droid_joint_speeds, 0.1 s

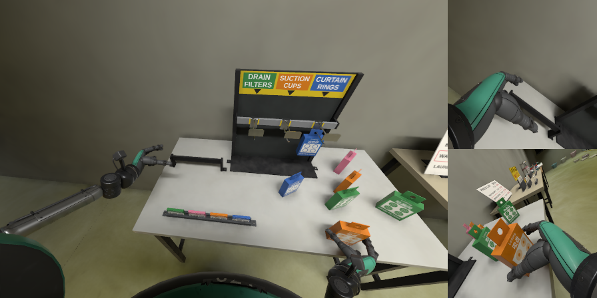R joints -40 29 -9 108 114 62 8, 298 -412 61, 91 -15 -38, -17 -99 0, 96, tips 15 -12 123, 24 105 124, 6 106 125, -10 40 66, -21 39 60. L joints -7 65 -21 104 138 12 -1, 509 309 188, 60 -71 -38, -76 -65 1, 96, tips 15 12 123, 24 -105 125, 6 -107 125, -10 -40 66, -21 -39 59. Torso joints 408. Base. Head 6 43. Camera 86 8 652, 72 7 -69, 10 -100 0

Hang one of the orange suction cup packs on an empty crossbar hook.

[0.01, 0.00, 0.00, -0.01, 0.01, -0.01, -0.01, 0.00, 0.000, 0.000, 0.000, 0.000, 0.000, 0.000, 0.000, 0.000, 0.000, 0.000, 0.000, 0.000, 0.000, 0.000, 0.000, 0.01, 0.00, -0.01, 0.00, 0.00, 0.00, 0.00, 0.00, 0.000, 0.000, 0.000, 0.000, 0.000, 0.000, 0.000, 0.000, 0.000, 0.000, 0.000, 0.000, 0.000, 0.000, 0.000, 0.000, 0.000, 0.000, 0.00, 0.00, 0.00]
